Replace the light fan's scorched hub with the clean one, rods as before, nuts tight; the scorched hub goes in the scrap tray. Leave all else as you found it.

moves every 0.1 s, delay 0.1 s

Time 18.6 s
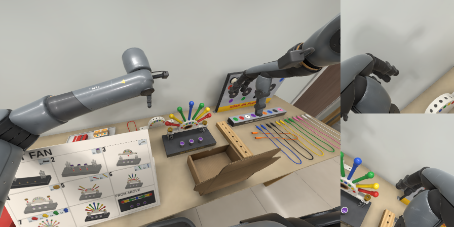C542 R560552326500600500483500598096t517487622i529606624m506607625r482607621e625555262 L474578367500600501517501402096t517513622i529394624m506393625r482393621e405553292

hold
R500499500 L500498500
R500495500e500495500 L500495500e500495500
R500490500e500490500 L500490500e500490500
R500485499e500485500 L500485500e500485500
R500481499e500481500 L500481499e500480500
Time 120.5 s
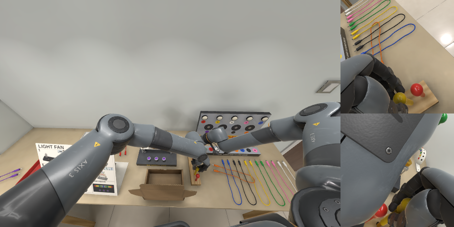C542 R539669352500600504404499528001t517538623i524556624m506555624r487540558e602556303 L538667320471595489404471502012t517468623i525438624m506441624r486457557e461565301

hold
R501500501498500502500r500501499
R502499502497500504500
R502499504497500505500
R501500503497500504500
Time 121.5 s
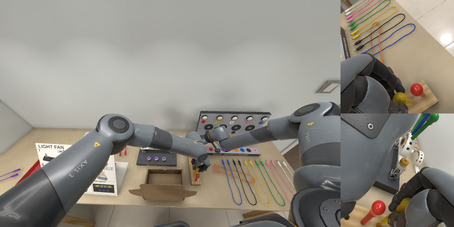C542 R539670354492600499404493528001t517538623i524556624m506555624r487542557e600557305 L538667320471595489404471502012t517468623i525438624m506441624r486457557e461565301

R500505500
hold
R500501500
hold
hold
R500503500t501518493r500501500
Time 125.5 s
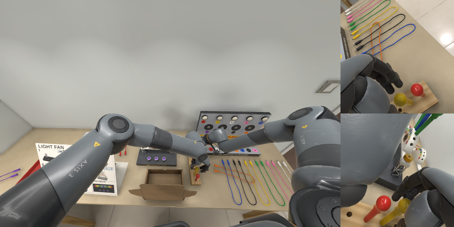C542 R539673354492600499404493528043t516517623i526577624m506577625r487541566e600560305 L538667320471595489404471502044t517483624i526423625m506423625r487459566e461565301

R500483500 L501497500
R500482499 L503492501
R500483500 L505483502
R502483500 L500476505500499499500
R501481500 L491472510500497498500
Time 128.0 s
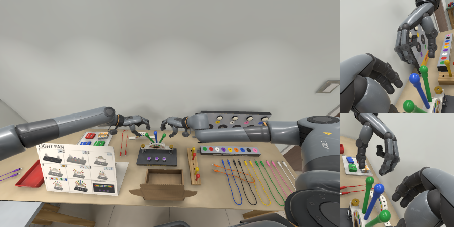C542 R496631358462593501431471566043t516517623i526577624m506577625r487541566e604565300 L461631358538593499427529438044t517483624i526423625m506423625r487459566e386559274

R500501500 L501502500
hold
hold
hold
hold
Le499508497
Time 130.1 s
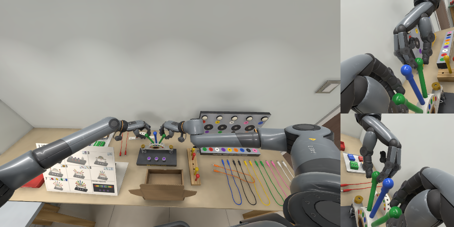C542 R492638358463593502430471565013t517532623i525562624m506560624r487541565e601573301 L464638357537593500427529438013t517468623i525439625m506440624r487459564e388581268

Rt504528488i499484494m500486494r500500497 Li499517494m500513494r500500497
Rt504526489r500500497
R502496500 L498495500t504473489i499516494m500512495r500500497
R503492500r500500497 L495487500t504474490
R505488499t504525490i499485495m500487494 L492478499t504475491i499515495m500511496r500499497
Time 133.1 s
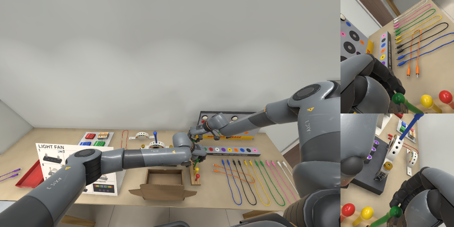C542 R539657362500600500403500524013t516532623i525562624m506560624r486543556e594545309 L538657328500600500403500474013t517469623i525439625m506440624r486457556e433593291

Lt503480493
Lt503478492i499513495m500508496
Lt503477492i499514495m500509496
hold
R500502498501499501500 L499501498i499515495
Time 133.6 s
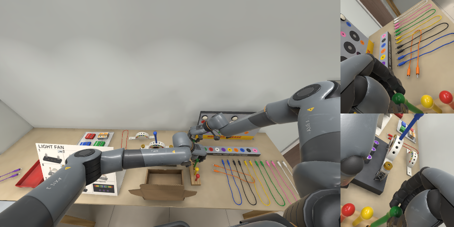C542 R539657362500600500403500525013t516532623i525562624m506560624r486543556e595545309 L538657328500600500403500474013t517469623i525439625m506440624r486457556e433593291

R500504495503499502500 L498504497501500498500i499514495
R500505496504500502500 L498506497501500497500
R500504498 L499505499
R499504500 L500505500t503479493
R498505501 L501505501
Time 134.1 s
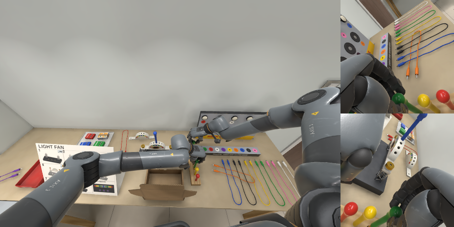C542 R539659361498600504403497524013t516532623i525562624m506560624r486543556e598548307 L537659328503600501404503474013t517469623i525439625m506440624r486457556e432595290

R499506501 L501505501
R500505500 L500505500
R500503500 L500504499i499513495m500508497
hold
hold
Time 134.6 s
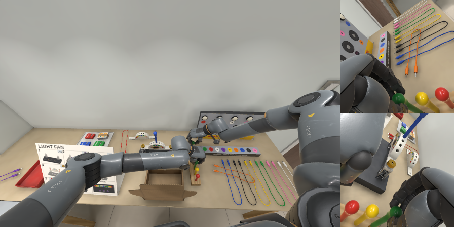C542 R539662362498600504403497524013t516532623i525562624m506560624r486543556e597550307 L538662328503600501404503474013t517469623i525439625m506440624r486457556e433596289

R500500500t504522492 L499500500t503481494i499512496m500507497
R501503499t502511497i499493498m500495498 L499503500t501491497i500506498m500504498
R501506499t500499500i500501500m500500501 L500505499t500501500i500499500m500501500
R501508499m500501500 L501507498m500499500
R500507500t500499500i500502500m500502500 L500507499t500501500i500498500m500498500
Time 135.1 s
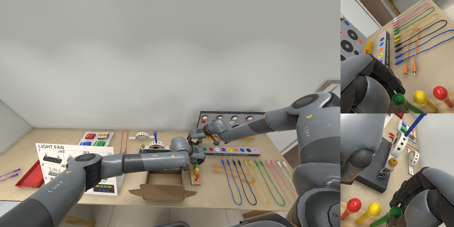C542 R539664361498600504403497524016t516530623i525563625m506561625r486543556e597552308 L538664327503600501404503474016t517471623i525438625m506439624r486457556e433596288

Rt500499500i500502500m500502500 Lt500501500i500498500m500497500
R500500500t500497500i500503500m500503500 Lt500503500i500497500m500496500
R500497500t500490500i501509500m500511500r500498504 L500498500t500509500i501490500m500489500r500502504
R500495499t500488500i501512500m500514499r500497506 L500494500t500512500i501487499m500486500r500503506
R500491499m500511500r500498507 L499485500t500509500m500489500r500502508
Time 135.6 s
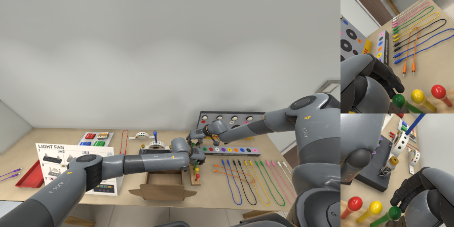C542 R539664361498600504403497524033t516522623i526572625m506571625r487541559e597552307 L538664327503600501404503474033t517479623i526429625m506429624r487459559e433597288

R500486499r500499506 L497478500i501494500
R499480499r500500505 L485476502r500500504
R497477499 L470478505500499500500
R488478499500502500500r500500502 L457483507r500500502e463483498
R478478500500505499500 L449487508
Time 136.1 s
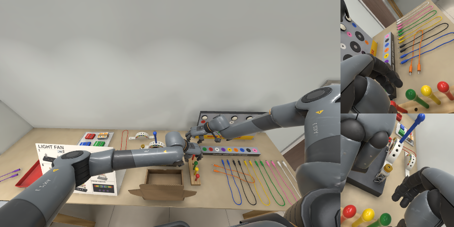C542 R537654361497600504403496525044t516517623i526577625m506577625r487540566e598544306 L526653329503600501404503473044t516483623i526423625m506423624r487460566e420590289

R473479499499506499500 L446489509
R470479499499507500500 L446489509499499501500
R470479499499507500500 L447489509
R470478499499507500500 L447489509
R470479499500507500500 L447489509
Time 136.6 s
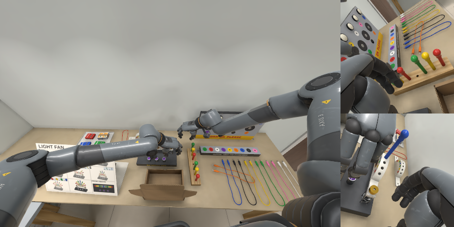C542 R522642360499600503407498537044t516516623i526577625m506577625r487540567e593536308 L497647334502600501404503472044t516484623i526423625m506423624r487460567e399580281

R469480499500507500500 L446489510500499501500
R468481500499507499500 L447490514
R468482500499507499500 L448492517499499501500
R467483499500507500500 L450494523
R467484499500507500500 L452495526e493489495
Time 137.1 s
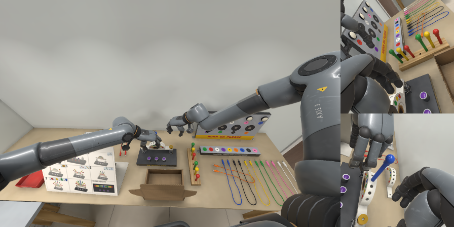C542 R504632360500600502413499550044t516516623i526577625m506577625r487540567e584528312 L469642342501600501404502470044t516484623i526423625m506423624r487460567e388570273

R467485499499508500500 L453496529499499501500e497492499
R467486500499508500500 L454496530e501496503
R467487500500507500500 L454497530
R469489500500506500500 L454497530500499501500
R474491499500506500500 L458498527
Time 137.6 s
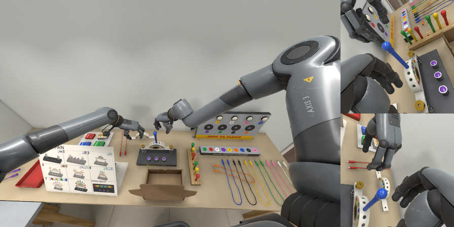C542 R486625359500600500421500561044t516516623i526577625m506577625r487540567e571523315 L443639358501600500405501469044t516484623i526423625m506423624r487460567e389569274

R478494499500505500500 L464499524
R485502499500504500500 L474505518
R491508499500502500500 L485512511
R497507500 L493510505
hold
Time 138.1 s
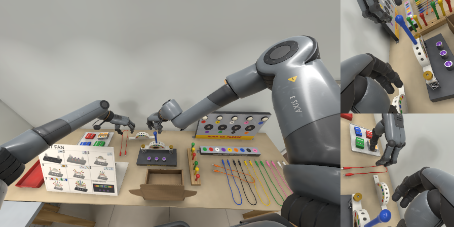C542 R479626359500600500425500566044t516516623i526577625m506577625r487540567e565525317 L430642367500600500405500469044t516483623i526423625m506423624r487460567e393572278

hold
hold
R500500499
hold
R499505499t501505501i499494500m500494500
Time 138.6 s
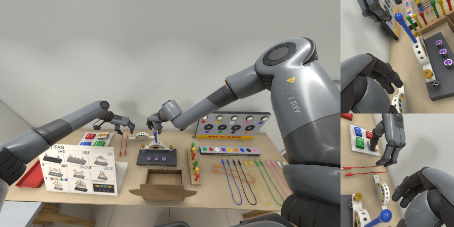C542 R479626359500600500425500566044t516516623i526577625m506577625r487540567e565525317 L430642367500600500405500469044t516484623i526423625m506423624r487460567e393572279

R498512498501500500500t501511501i499489500m500488500
R497516497t501511501i499488500m500488500
R499514498t500511500i499488500m500488500
R500509500i499494500m500494500
Rt500505500i500495500m500495500
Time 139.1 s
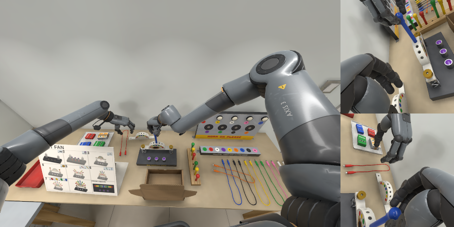C542 R478632358500600501424500566018t517529624i525563625m506562625r487540567e565531319 L430642367500600500405500469044t516484623i526423625m506423624r487460567e393572278

Rt501507498i500496499m500496498
Rt503523491i499488495m500489494r500500498
Rt505536483i499482492m500483491r500500497
R500500500t504532485i499484493m500485492
Rt504534484i498481493m500483492r500500497
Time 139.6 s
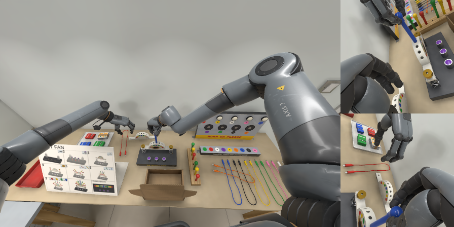C542 R478633358500600501425499566011t517533623i525561624m506560624r487540564e565532319 L430642367500600500405500469044t516483623i526423625m506423624r487460567e393572278

Rt504534484r500500497
R500495499t504533485
R500487499t504530486i499482493m500484492r500500497
R502478499t504527489i499484494m500486494
R505471499500499499500t503524491i499486495m500488495r500500497
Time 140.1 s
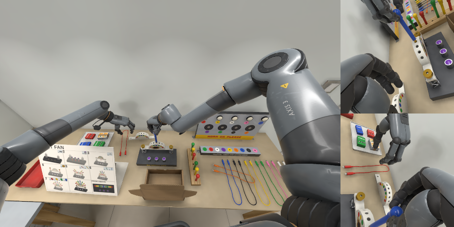C542 R478627358500600501425499566011t517532623i525561625m506560624r487540560e566528317 L430642367500600500405500469044t516483623i526423625m506423624r487460567e393572278

R516480494500496499500t503522492i499487495m500489495r500501497
R532501489500493500500t502520493i499488496
R544518486499491500500t502519493i499489496m500490495
R548524485499489500500t502519494m500490496r500501499
R548524485499489500500r500502499
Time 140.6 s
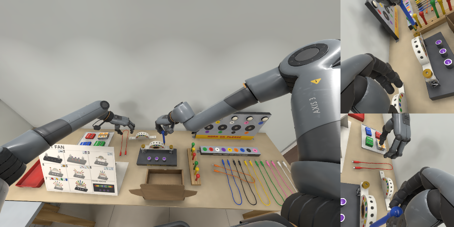C542 R495629353500600501416500555012t517532623i525561625m506560624r487542557e581527312 L430642367500600500405500469044t516484623i526423625m506423624r487460567e393572278

R547524484499489500500t503522492i499488496m500489495
R545523483499489500500t503523492
R546523484499490500500
R547523485500490500500t503524491i499487495m500489495
R547524485500489500500
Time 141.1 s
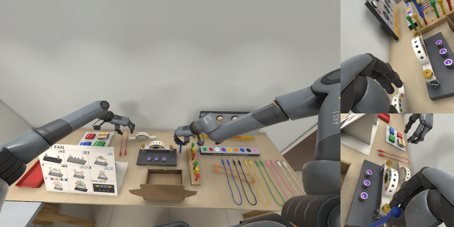C542 R521642344500600501407500537012t517531623i525561625m506560624r486543556e600534303 L430642367500600500405500469044t516484623i526423625m506423624r487460567e393572279

R543522486499490500500
R538520488499492500500
R528519491499494500500
R516519494499496500500
R507515498
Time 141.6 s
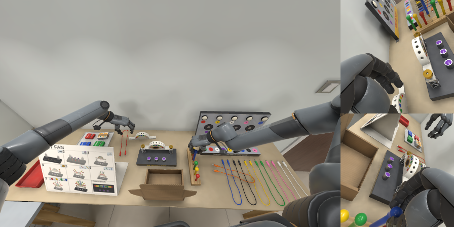C542 R539653339500600500403500524012t517532623i525560624m506560624r486543556e606539297 L430642367500600500405500469044t516484623i526423625m506423624r487460567e393572279

R501507500
hold
hold
hold
R500500499
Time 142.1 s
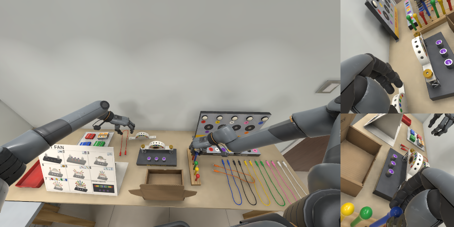C542 R539655339500600500403500524012t517532623i525560624m506560624r486543556e607541297 L430642367500600500405500469044t516484623i526423625m506423624r487460567e393572278

hold
hold
R500502496502500501500
R501503493504500502500
R501504495
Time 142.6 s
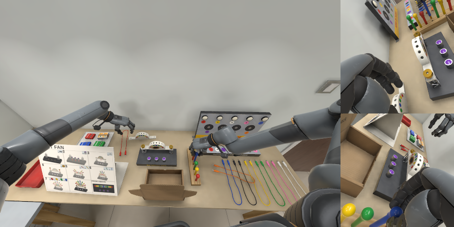C542 R540656337499600502403498524012t517532623i525560624m506560624r486543556e609543294 L430643367500600500405500469044t516484623i526423625m506423624r487460567e393572278

R500504499
R499505501
R499506502
R499505501
R500505499
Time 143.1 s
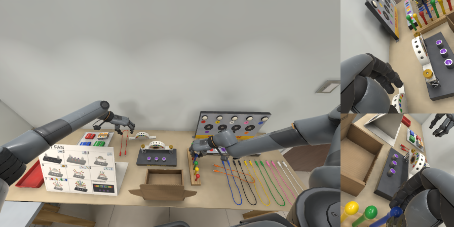C542 R539659337498600503403498523012t517532623i525560624m506560624r486543556e610546295 L430643367500600500405500469044t516484623i526423625m506423624r487460567e393572278

hold
hold
hold
hold
R500503499t502512497i499494498m500494498 L503502499500502500500t500502500i500498500m500498500
R501507498t500499500i500499500m500499500 L507503497500504500500
